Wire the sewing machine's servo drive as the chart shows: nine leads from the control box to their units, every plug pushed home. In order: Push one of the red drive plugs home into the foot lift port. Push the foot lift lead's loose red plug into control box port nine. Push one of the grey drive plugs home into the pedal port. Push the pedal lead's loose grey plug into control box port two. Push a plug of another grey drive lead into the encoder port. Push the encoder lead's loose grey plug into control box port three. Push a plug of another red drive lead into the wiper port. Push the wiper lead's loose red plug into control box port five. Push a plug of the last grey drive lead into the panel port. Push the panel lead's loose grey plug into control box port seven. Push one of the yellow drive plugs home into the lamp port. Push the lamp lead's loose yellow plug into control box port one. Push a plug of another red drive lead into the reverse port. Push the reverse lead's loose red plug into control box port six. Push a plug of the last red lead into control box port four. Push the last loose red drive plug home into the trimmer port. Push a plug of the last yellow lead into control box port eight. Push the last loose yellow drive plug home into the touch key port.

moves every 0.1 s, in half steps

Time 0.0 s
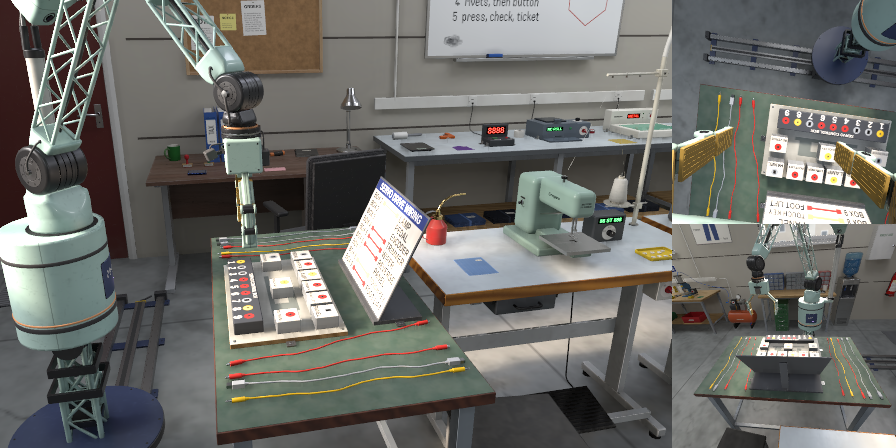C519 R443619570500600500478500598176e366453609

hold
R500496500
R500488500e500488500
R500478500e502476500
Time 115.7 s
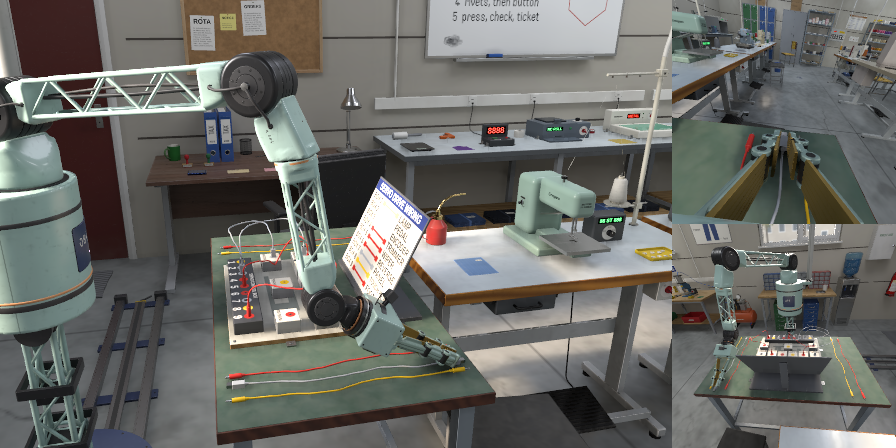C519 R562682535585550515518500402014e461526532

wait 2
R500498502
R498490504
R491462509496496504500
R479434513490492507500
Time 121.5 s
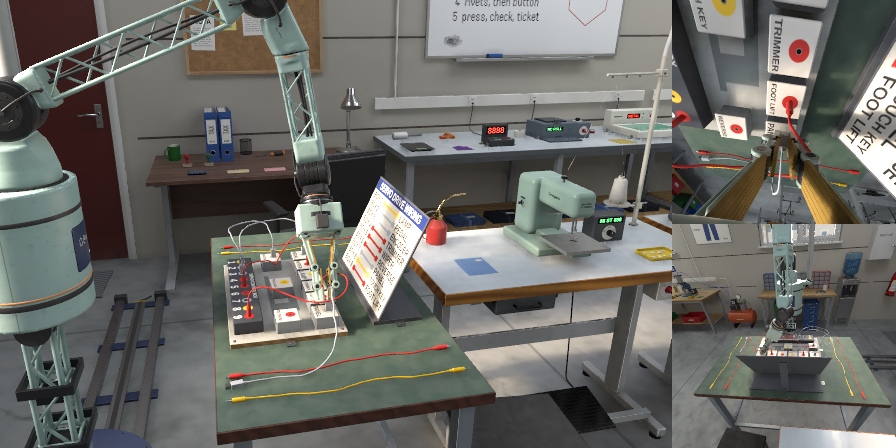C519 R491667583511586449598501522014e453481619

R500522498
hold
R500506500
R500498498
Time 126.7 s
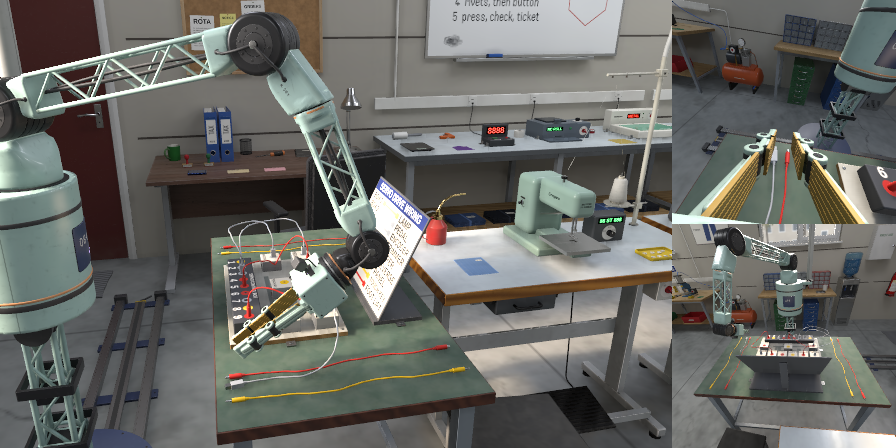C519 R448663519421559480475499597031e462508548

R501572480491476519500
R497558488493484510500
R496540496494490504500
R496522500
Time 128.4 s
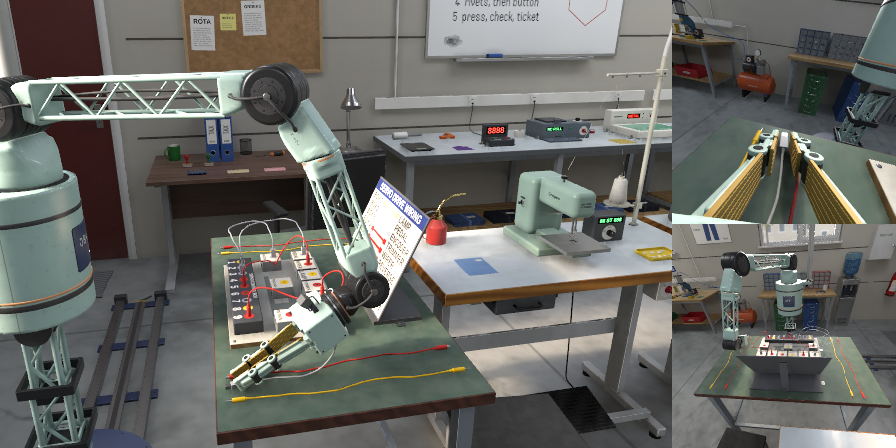C519 R447682515419549468464500593022e466533552

R502504500500500498490
R502504500502500498490
hold
R500504500500500500493
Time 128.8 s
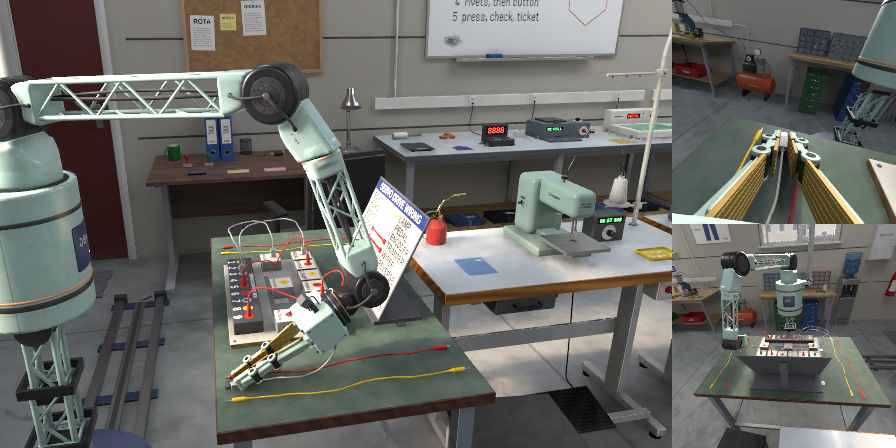C519 R447682515419550469464500593014e466533551

R500504500500500500493
R500504500500500498493
hold
hold
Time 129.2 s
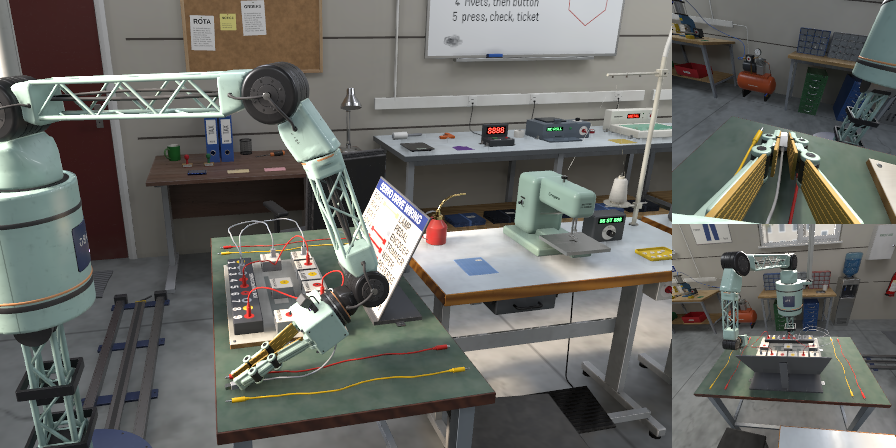C519 R447682515419550468464500593014e466533552

hold
R498488502502498498500
R496470504504496496500
R489448515509492491500
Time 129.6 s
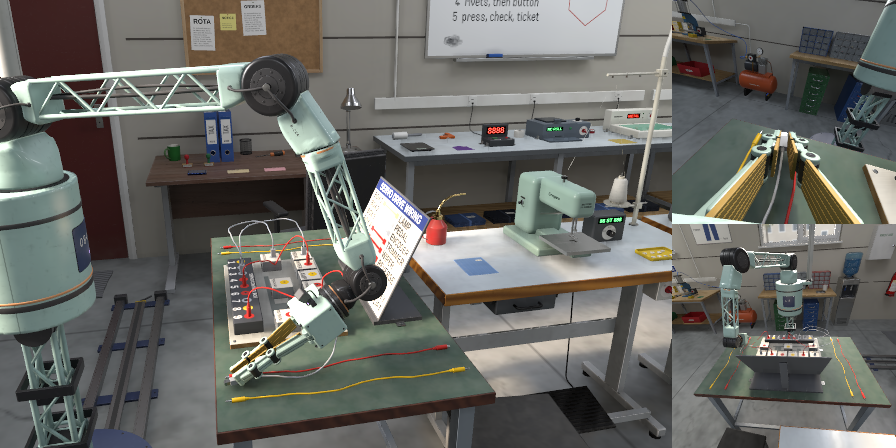C519 R446678516421552467461499592014e466529552

R482436525517488487500
R474436536521484483500
R471444542523482483500
R469452550525480482500
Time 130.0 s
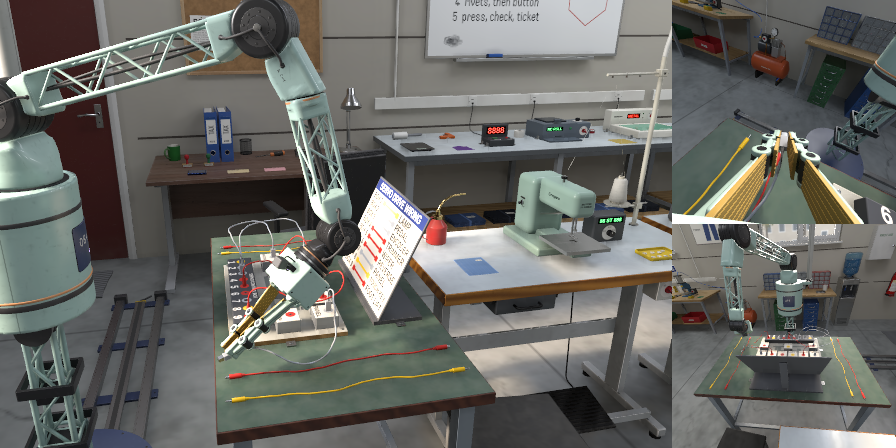C519 R440666524434566465447492585014e462501558

R469458554527480482500
R469462556525478482500
R469468558525478482500
R470472560525478482500
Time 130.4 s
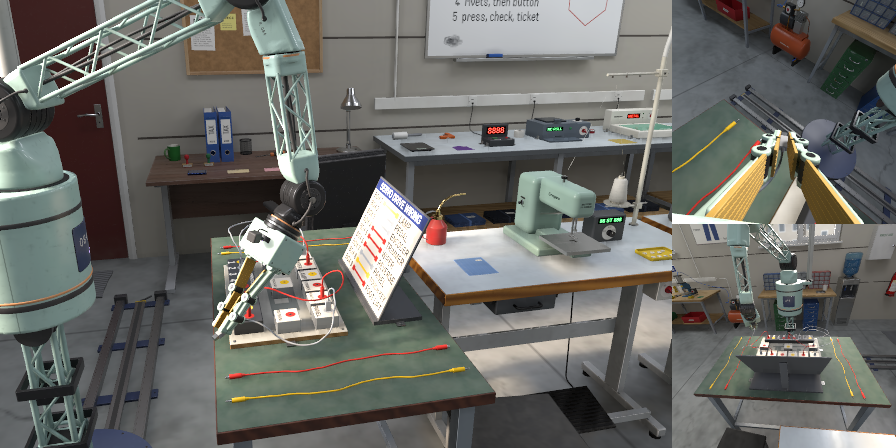C519 R434658536451580467431487572014e454477566

R470474560527478484500
R472474562527478484500
R474476562527478484500
R474478562527478484500
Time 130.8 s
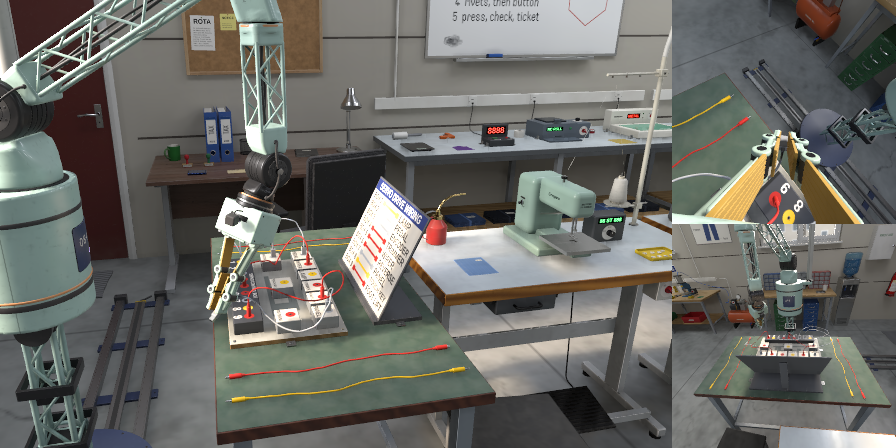C519 R428653550467591474418486555014e446461572

R476480560527476486500
R478482561529476486500
R482484561529476486500
R486484561529478486500
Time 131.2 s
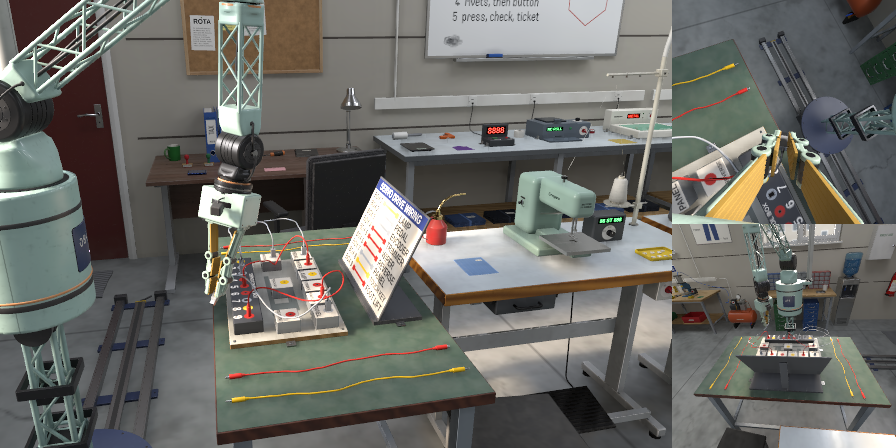C519 R424649563482597486407487536014e439450575

R492488559531480488500
R496492558533480488500
R502496558535480488500
R507500556535480490500
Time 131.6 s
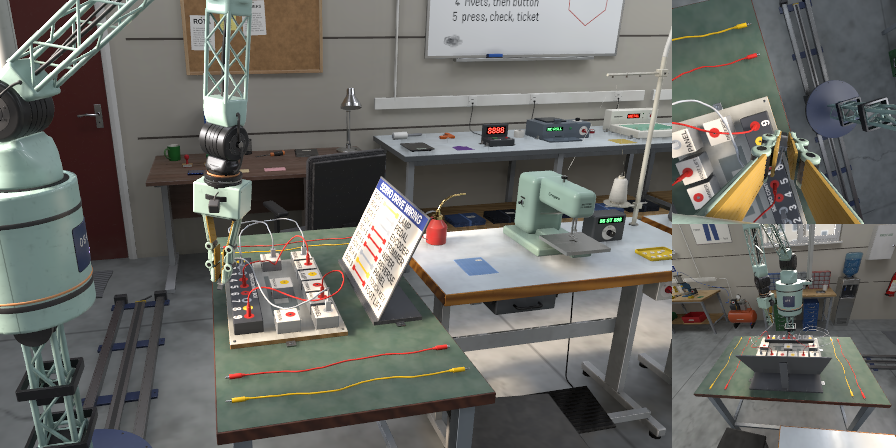C519 R425646576491599505402490519014e434444572

R513502551536480492500
R525506549536478494500
R533510542536476494500
R540516532534476492500
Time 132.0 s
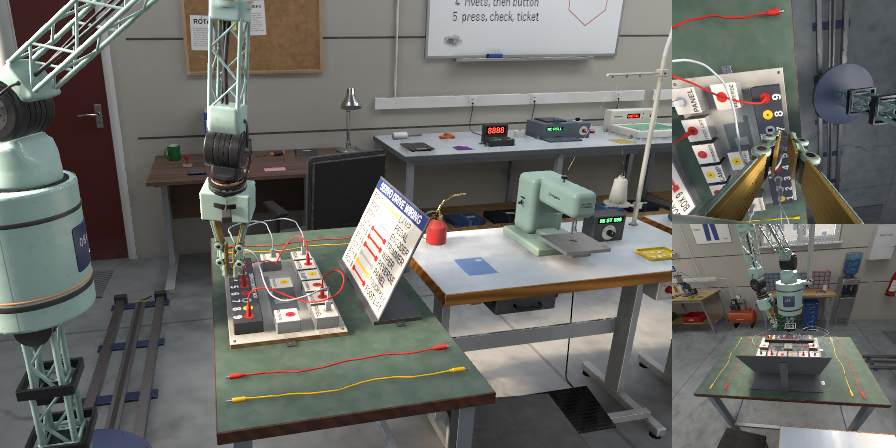C519 R430647586493596526400492500014e436447565

R542524523534476492500
R537534514534478494500
R528546506532478494500
R520552501526484494500
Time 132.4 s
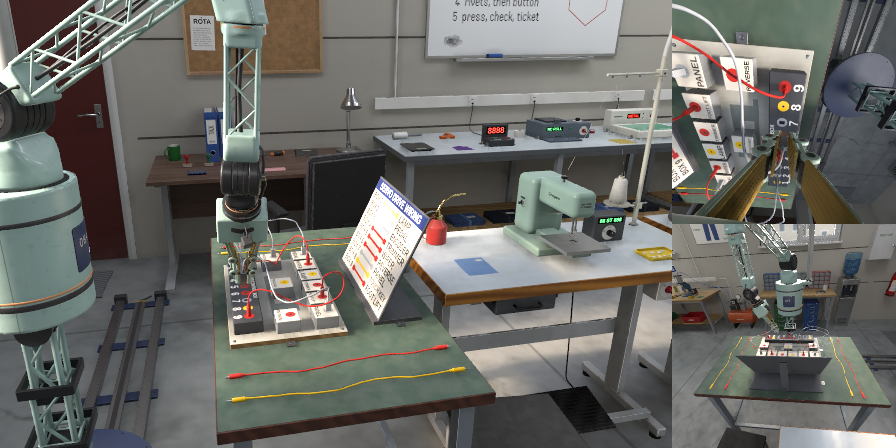C519 R436655589489589545402497481014e443460553

R512550499516492495500
R506536498
R502522498502500498500
R500510498
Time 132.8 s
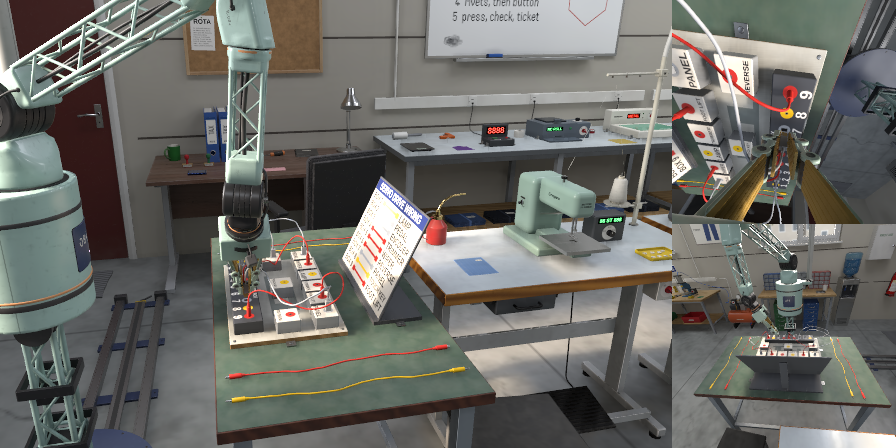C519 R437662589489586550402500479014e447471547

hold
hold
hold
hold
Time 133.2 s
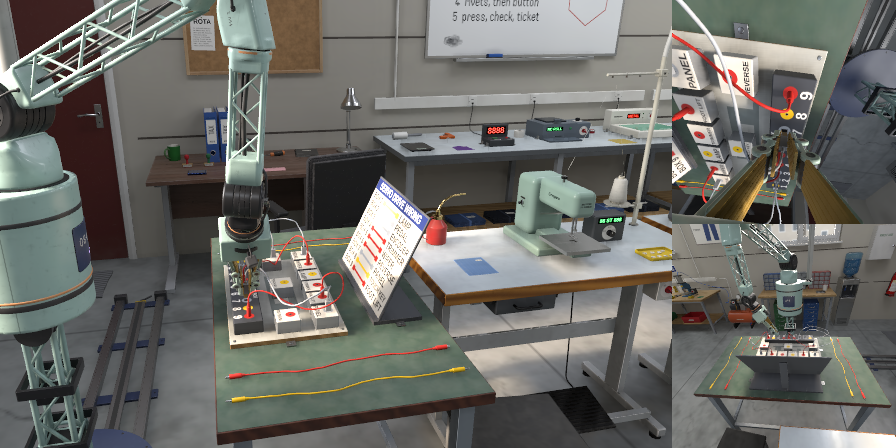C519 R437662588489586549402500479014e448471546

R500508502500498498500
R502514502
R502514500
R500510500
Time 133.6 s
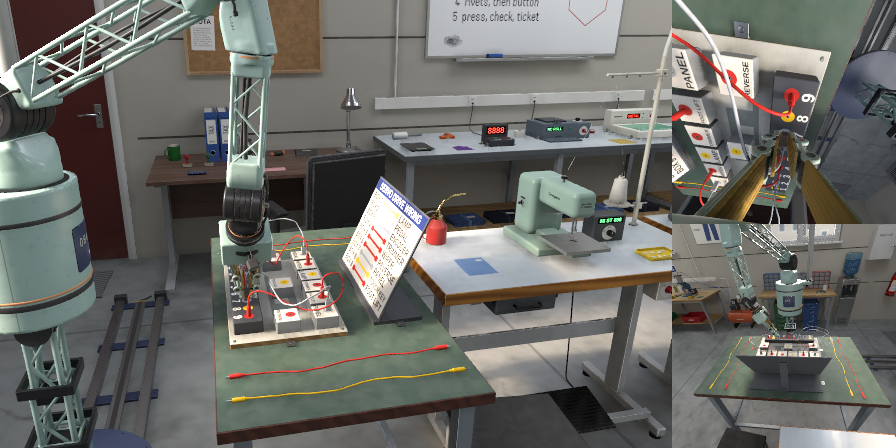C519 R438665589489586549403500478014e449474547

R500510500
R500514500
R500516500
R500516500498500500500
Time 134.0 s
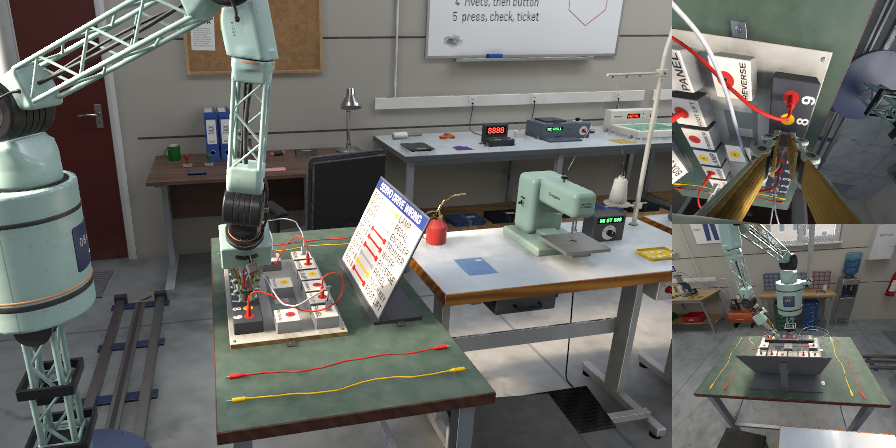C519 R437667589489586550402501478014e450476546

R500518500
R500520500
R500516500
hold
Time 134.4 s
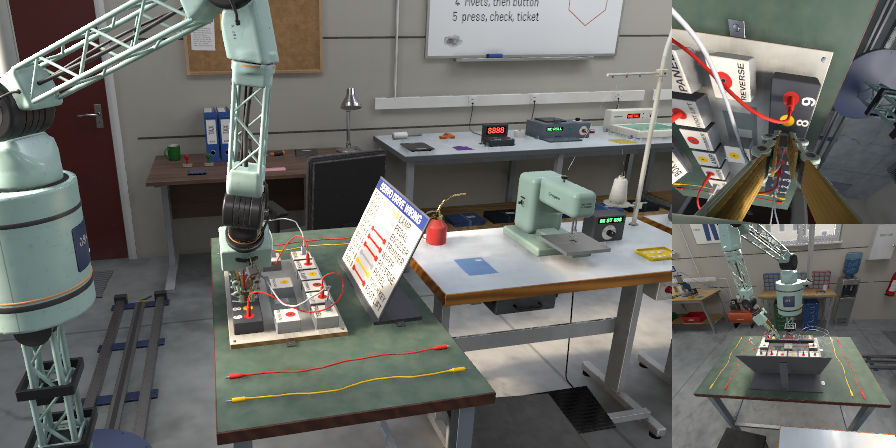C519 R437668589489586550402501478014e450478545

R500508500
R500500500
R500498500
hold
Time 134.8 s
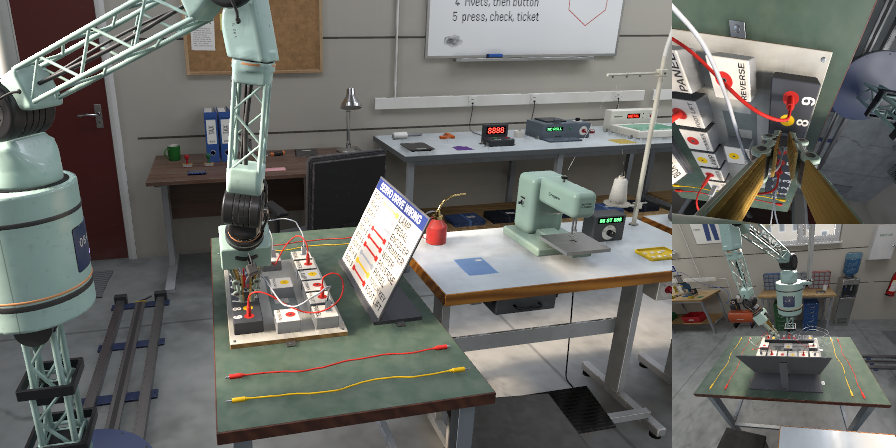C519 R437668589489587549402500478014e450477546

hold
R500498498500500500510
R500498498500500500509
hold
